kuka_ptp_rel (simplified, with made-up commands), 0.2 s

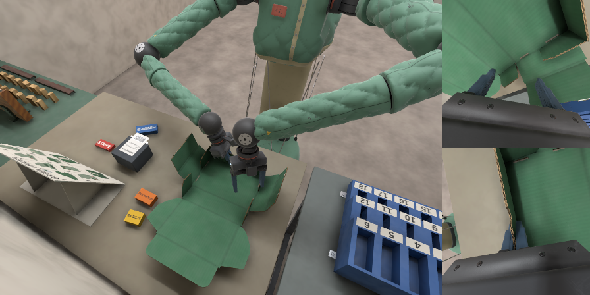R joints 61 40 -84 107 -105 60 -25, 691 -30 27, 1 43 -90, 100 -1 1, 3. L joints 97 27 -119 99 72 -70 116, 821 92 118, 26 19 -95, -61 79 -2, 84. Torso joints 748. Base. Camera 1186 187 781, -56 -30 -77, -43 90 -3

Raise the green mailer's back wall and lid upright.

R: GRIP(0.4)
L: PTP_REL {A1 -0.63, A2 0.17, A3 1.65, A4 -1.84, A5 2.99, A6 -1.26, A7 4.09}
